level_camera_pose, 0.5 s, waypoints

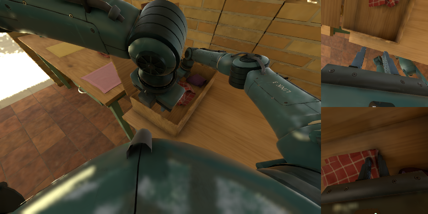R 113 469 583, -24 96 13, 60 4 80, 19. L -12 251 213, -5 94 34, 80 24 -55, 44. Base. Head -8 52. Camera 493, 0 79 62, 100 0 0
R528617396476596513560504580019 L497563303495594534580524445044 B500500500 E500500

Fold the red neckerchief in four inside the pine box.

R527618394476596513560504580005
